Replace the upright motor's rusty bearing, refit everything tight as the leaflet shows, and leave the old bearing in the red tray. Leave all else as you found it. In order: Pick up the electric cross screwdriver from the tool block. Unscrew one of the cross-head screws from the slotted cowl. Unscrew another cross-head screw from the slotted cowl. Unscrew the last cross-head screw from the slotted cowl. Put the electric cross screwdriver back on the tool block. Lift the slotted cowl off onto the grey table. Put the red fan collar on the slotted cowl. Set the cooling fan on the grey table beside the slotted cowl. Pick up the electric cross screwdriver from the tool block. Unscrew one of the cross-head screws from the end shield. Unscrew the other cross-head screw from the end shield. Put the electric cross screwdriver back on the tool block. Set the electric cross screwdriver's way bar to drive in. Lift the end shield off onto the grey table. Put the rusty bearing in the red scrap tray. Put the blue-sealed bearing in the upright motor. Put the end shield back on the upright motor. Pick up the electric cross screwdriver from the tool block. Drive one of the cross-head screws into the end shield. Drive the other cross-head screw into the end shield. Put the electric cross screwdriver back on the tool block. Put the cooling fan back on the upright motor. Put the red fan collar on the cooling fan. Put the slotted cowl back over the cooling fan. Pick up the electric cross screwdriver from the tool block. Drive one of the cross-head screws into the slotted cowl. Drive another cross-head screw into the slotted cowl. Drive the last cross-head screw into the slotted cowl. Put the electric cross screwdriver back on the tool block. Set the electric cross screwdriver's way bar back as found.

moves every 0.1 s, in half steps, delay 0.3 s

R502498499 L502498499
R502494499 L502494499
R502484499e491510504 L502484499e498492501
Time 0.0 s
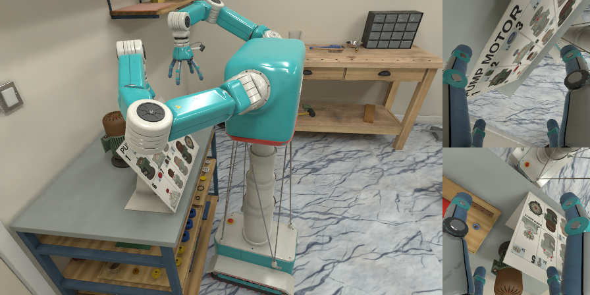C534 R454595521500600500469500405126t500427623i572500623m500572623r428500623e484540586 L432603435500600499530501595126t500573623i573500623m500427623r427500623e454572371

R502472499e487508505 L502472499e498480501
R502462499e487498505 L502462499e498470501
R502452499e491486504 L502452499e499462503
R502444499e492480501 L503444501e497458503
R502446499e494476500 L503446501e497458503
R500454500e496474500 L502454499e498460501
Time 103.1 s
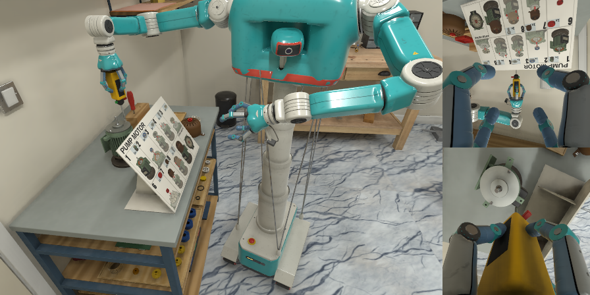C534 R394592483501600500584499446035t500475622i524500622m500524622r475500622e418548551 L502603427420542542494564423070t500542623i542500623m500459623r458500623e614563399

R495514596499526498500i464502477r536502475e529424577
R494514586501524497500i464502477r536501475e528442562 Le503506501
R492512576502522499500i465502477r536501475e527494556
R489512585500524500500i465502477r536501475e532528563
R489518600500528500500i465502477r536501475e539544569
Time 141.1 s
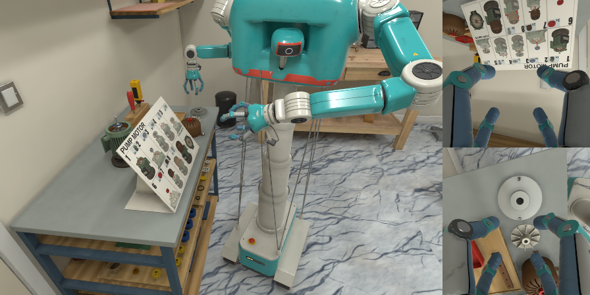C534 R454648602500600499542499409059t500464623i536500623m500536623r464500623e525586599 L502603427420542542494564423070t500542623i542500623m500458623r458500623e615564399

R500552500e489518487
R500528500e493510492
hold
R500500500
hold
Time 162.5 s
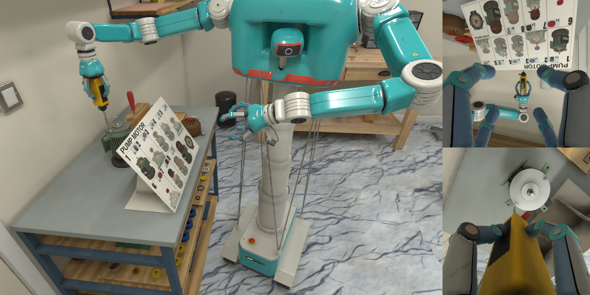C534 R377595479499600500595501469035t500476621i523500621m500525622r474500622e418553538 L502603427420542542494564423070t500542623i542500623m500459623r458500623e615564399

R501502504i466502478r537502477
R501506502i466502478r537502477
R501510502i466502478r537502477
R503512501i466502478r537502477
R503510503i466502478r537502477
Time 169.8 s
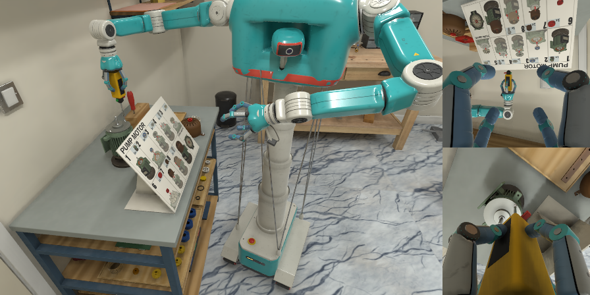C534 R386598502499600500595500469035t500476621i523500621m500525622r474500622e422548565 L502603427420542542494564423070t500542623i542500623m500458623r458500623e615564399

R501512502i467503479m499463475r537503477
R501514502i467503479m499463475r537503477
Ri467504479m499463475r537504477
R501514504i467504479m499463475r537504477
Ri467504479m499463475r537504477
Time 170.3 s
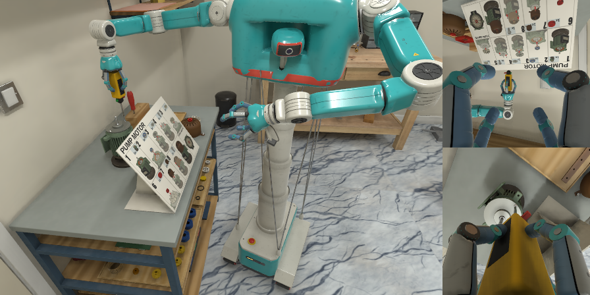C534 R386598502499600500595500469035t500476621i523500621m500525622r474500622e422548565 L502603427420542542494564423070t500542623i542500623m500458623r458500623e615564399

Ri467504479m499463475r537504477
R501514502i467504479m499463475r537504477
Ri467504479m499463475r537504477
Ri467504479m499463475r537504477
R500514504i467504479m499463475r537504477
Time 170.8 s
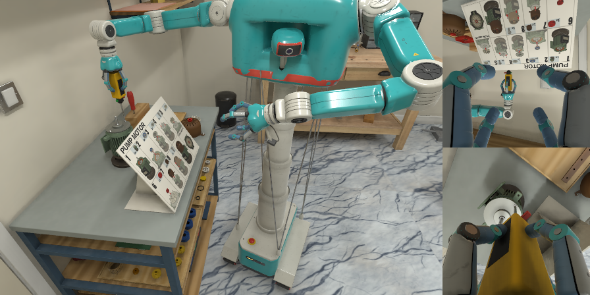C534 R386598502499600500595500469035t500476621i523500621m500525622r474500622e422548565 L502603427420542542494564423070t500542623i542500623m500458623r458500623e615564399

Ri467504479m499463475r537504477
Ri467504479m499463475r537504477
Ri467504479m499463475r537504477
Ri467504479m499463475r537504477
Ri467504479m499463475r537504477
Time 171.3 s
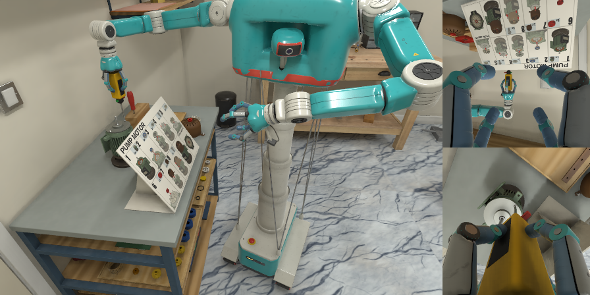C534 R386599502499600500595500469035t500476621i523500621m500525622r474500622e422548565 L502603427420542542494564423070t500542623i542500623m500458623r458500623e615564399

R501514502i467504479m499463475r537504477
Ri467504479m499463475r537504477
Ri467504479m499463474r537504476
Ri467504479m499463474r537504476
Ri468504480m499464475r537504476
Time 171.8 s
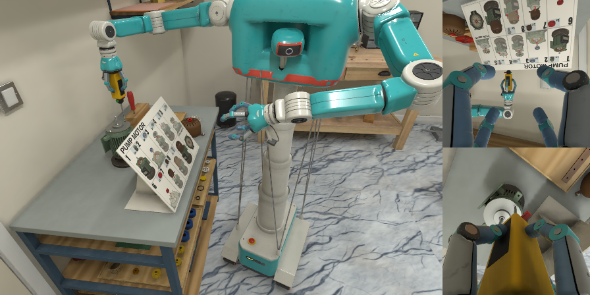C534 R386599502499600499595500469035t500476621i523500621m500525622r474500622e422548565 L502603427420542542494564423070t500542623i542500623m500458623r458500623e615564399

Ri468504480m499465476r537504476
R503512507502502499500i468504480m499465476r537504476
R502504506502498499500i468504480m499464476r537504476
R502500506499494498500i467504480m499464476r537504476
R501498504499490498500i468504480m499464475r537504476
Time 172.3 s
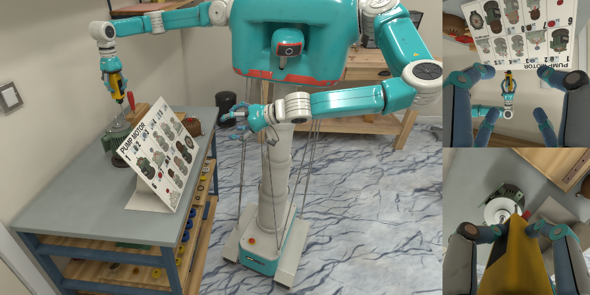C534 R386599501499600500596501471035t500476621i523500621m500524622r474500622e422548565 L502603427420542542494564423070t500542623i542500623m500458623r458500623e615564399

R501494504500490500500i467504480m499464476r537504477
R501482502i467504479m499464475r537504476
R501470504i467504479m499463475r537504476
R504472516500506500500i467504479m499464475r537504476
R504484535500516500500i467504479m499464475r537504476
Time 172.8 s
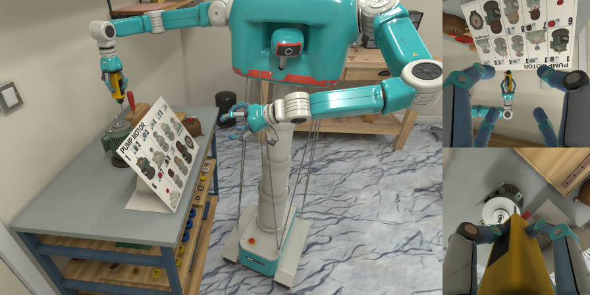C534 R386599502500600500598500479035t500476621i523500621m500525622r474500622e422548565 L502603427420542542494564423070t500542623i542500623m500459623r458500623e615564399

R505500560499526498500i467504479m499464475r537504476
R507510581500536500500i467504479m499464475r537504476e528490564
R509516597500542500500i467504479m499464475r537504476e539510575
R508518606500546500500i467504479m499464475r537504476
R507518610502550499500i467504479m499464475r537504476
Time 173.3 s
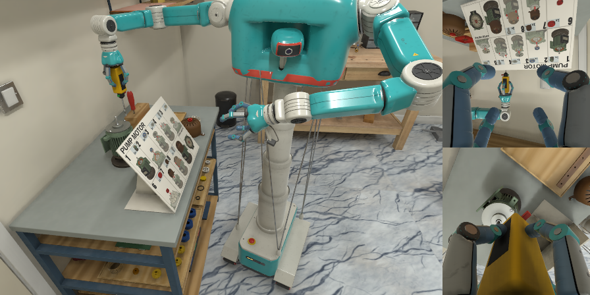C534 R386595509500600500595500468035t500476621i523500621m500524622r474500622e424543572 L502603427420542542494564423070t500542623i542500623m500459623r458500623e615564399

R508516608500550500500i467504479m499463475r537504476
R508518608500548500500i467504479m499463475r537504476
R507518609502548499500i467504479m499464475r537504476
R507518610502550499500i467504479m499464475r537504476e557532549
R502520608501550502500i467504479m499464475r537504476
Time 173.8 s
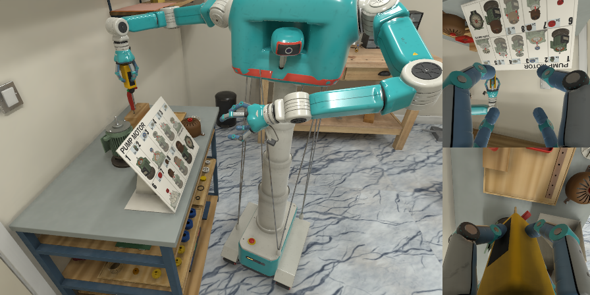C534 R389601536500600499572500431035t500476621i523500621m500524622r474500622e437548592 L502603427420542542494564423070t500542623i542500623m500458623r458500623e615564400

R490522604501550502500i467504479m499464475r537504476
R476524601500552500500i467504479m499464475r537504476
R459526595500552500500i467504479m499464475r537504476
R451526585500548500500i467504479m499464475r537504476
R451524568502540499500i467504479m499464475r537504476
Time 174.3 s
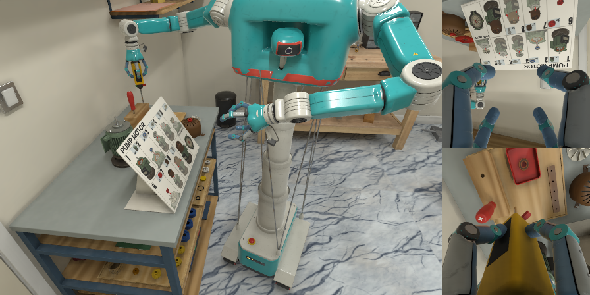C534 R389608566500600500534500406035t500476621i523500621m500524622r474500622e451555604 L502603427420542542494564423070t500542623i542500623m500458623r458500623e615564400

R458522548502530499500i467504479m499464475r537504476
R471522526501518502500i467504479m499464475r537504476
R489520511i467504479m499464475r537504476
R498508505500502500500i467504479m499464475r537504476
R501498502i467504479m499464475r537504476
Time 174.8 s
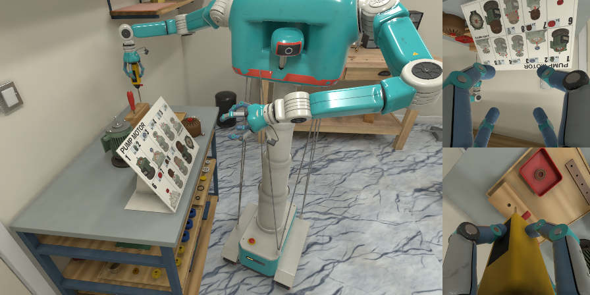C534 R377616586501600500493500400035t500476621i523500621m500524622r474500622e448558601 L502603427420542542494564423070t500542623i542500623m500458623r458500623e615564400

Ri467504479m499464475r537504476
R502496499i467504479m499464475r537504476
Ri467504479m499464475r537504476
Ri467504479m499464475r537504476
R500496500i467504479m499464475r537504476
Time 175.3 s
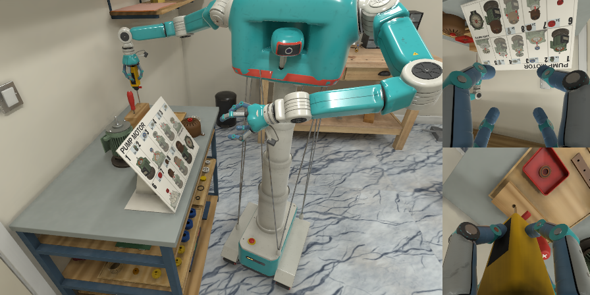C534 R375619588500600500490500401035t500476621i523500621m500524622r474500622e447559599 L502603427420542542494564423070t500542623i542500623m500458623r458500623e615564400

Ri467504479m499464475r537504476
Ri467504479m499464475r537504476
Ri467504479m499464475r537504476
Ri467504479m499464475r537504476
R502496499i467504479m499464475r537504476
R500502500i467504479m499464475r537504476
R497512503501498502500i467504479m499464475r537504476
R496518506i467504479m499464475r537504476
R499522503i467504479m499464475r537504476
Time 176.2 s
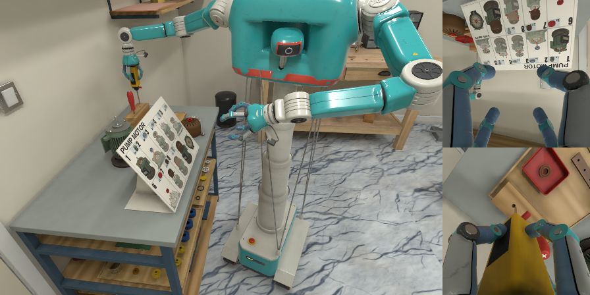C534 R375619587500600500490500401035t500476621i523500621m500524622r474500622e447559599 L502603427420542542494564423070t500542623i542500623m500458623r458500623e615564400

R500530500i467504479m499464475r537504476
R500538500i467504479m499464476r537504477
R501544502i467504479m499464476r537504477
R501550502t500520490i470502482m499466479r534502480
R500542500t500510496i485502494m499483493r517502493
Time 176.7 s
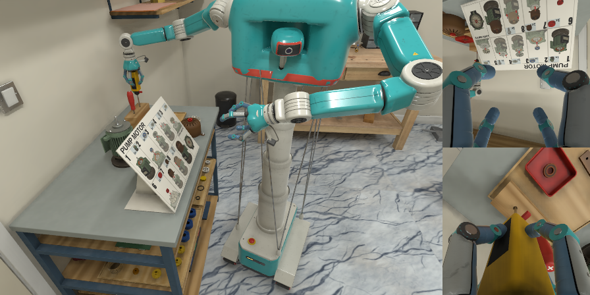C534 R375627588500600500491500400035t500476621i523500621m500524622r474500622e447562597 L502603427420542542494564423070t500542623i542500623m500459623r458500623e615564400

R500526500t500499500i500500501m500500501r500500501
R503510501t500498500i501500500m500501500r499500500
R503500501t500497500i502500500m500502500r498500500
R500496500t500497500i503500499m500503499r497500499
R500496500t500492501i509500500m500508500r492500500
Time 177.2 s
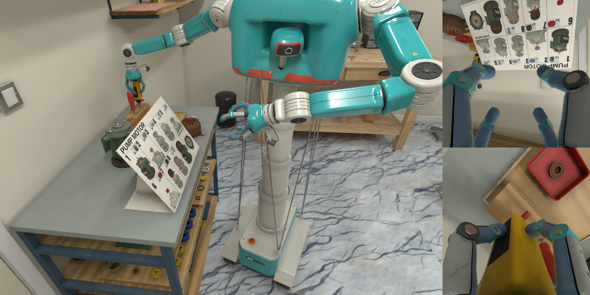C534 R374638588500600500491500400039t500474622i525500622m500526623r473500623e446568593 L502603427420542542494564423070t500542623i542500623m500459623r458500623e615564400

Ri510500501m500509500r492500500
Rt500494501
Rt500497501
Rt500498500
hold
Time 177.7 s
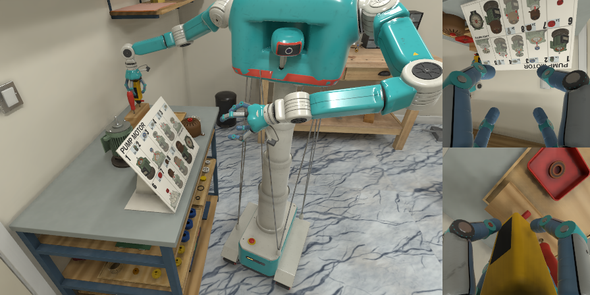C534 R374638588499600500491500400054t500466623i533500623m500534623r465500623e446568593 L502603427420542542494564423070t500542623i542500623m500458623r458500623e615564400

Rt500499500i501500500
hold
R501490502
R501476502499502498500
R501450502
R501426502
R501410502
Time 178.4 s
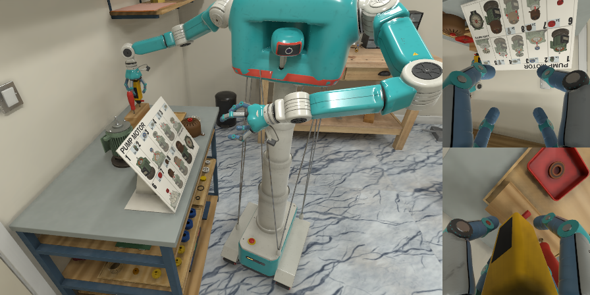C534 R375637588500600500491500400060t500463623i536500623m500537623r463500623e446568594 L502603427420542542494564423070t500542623i542500623m500458623r458500623e615564400

R501406502
R511420500500498500500
R525446497500494500500
R550474496498488501500
R574492493498482501500
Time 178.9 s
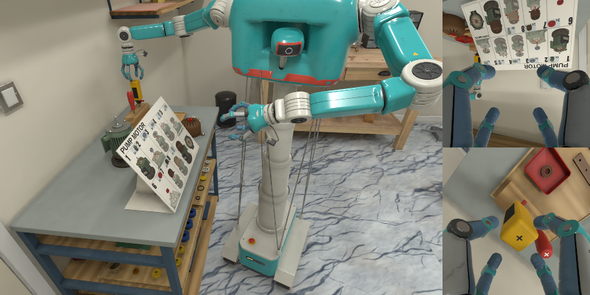C534 R375616588500600500490500401060t500463623i537500623m500537623r463500623e446559599 L502603427420542542494564423070t500542623i542500623m500458623r458500623e615564400

R593504493500476500500
R601510490500474500500t500501500i498500500m500499500r502500500e579522541
R598520489500474500500t500510500i490500500m500491500r510500500e581536529
R596530489499474498500t500512500i488500500m500489500r512500500e584548518
R594540488499474498500t500511500i489500500m500489500r511500500e581546510
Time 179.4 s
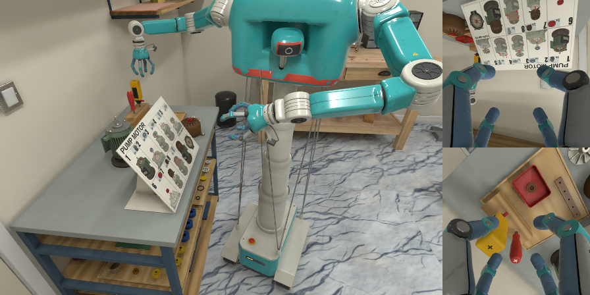C534 R393612586499600500506500400060t500463623i537500623m500537623r463500623e460557609 L502603427420542542494564423070t500542623i542500623m500458623r458500623e615564400

R592550489500474500500t500505499i492500498m500493499r508500498e581542506
R588552490500474500500t500501500i499500500m500500501r501500500e582544497
R586552491500474500500t500503499i495500499m500496499r505500499e585544492
R586554491500474500500t500511496i485500494m500485494r515500494e585544483
R586556491501474497500t500499500i501500500m500499500r499500500e588538480
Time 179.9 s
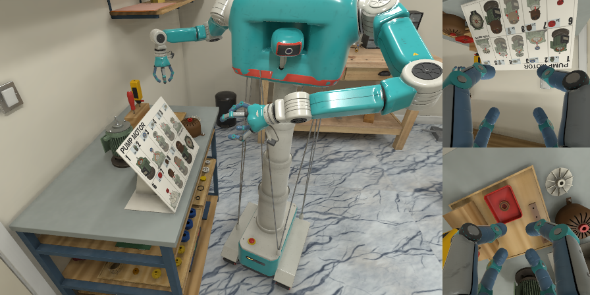C534 R419623583499600500530500405036t500476623i524500622m500525622r476500622e483568614 L502603427420542542494564423070t500542623i542500623m500458623r458500623e615564400

R582560491502476499500t500498501i503500501m500502501r497500501e585538470
R574568492500478500500e577530471
R561580492500482500500i504500502r496500502e561522475
R545588496500486500500m500501501e542518476
R529588498500492500500e522524474
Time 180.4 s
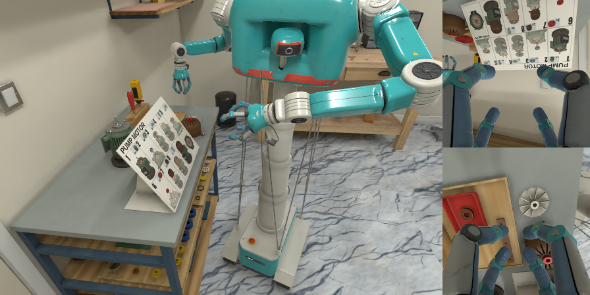C534 R442639580500600500552500415031t500477622i521500622m500522622r479500622e506579609 L502603427420542542494564423070t500542623i542500623m500459623r458500623e615564400

R516586498500496500500e508528476
R508568499e499524481
R502544499e497518486
R501520502
R501506502
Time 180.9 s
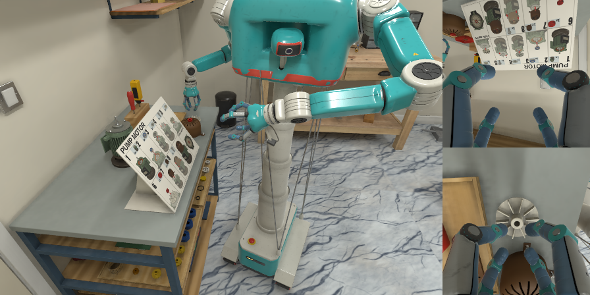C534 R451663579500600500560500420034t500477623i524500623m500524623r476500623e516586602 L502603427420542542494564423070t500542623i542500623m500459623r458500623e615564400

hold
hold
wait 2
R500504500
R500512500500498500500
R500522500
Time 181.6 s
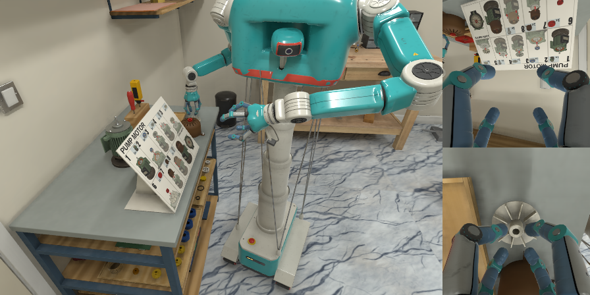C534 R451667579500600500560500420034t500477623i524500623m500524623r476500623e516588601 L502603427420542542494564423070t500542623i542500623m500458623r458500623e615564399

R499530503t500503500i496500500m500496500r504500500
R501526502t500509500i495500500m500495500r505500500
R500516500t500504500i495500500m500495500r505500500
R500506500t500504500i495500500m500495500r505500500
Rt500504500i495500500m500495500r505500500
